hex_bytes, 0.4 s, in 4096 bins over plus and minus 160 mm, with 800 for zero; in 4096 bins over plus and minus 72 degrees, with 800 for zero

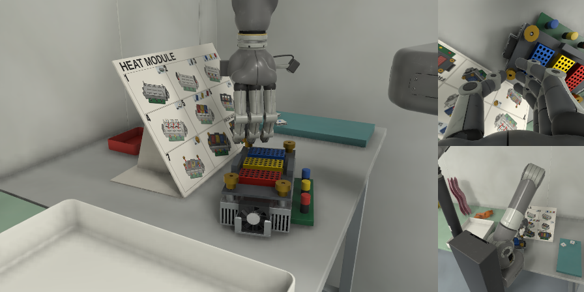R 66 252 765, 0 100 0, 14 0 -99, 17, tips 0 -21 176, 30 17 178, 0 19 179, -30 17 178. Base. Camera 361, 0 35 94, 100 0 0

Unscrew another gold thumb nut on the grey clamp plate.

8037FC7918058037F8F6380080F7FF8008008008007F37F8800800800800800800
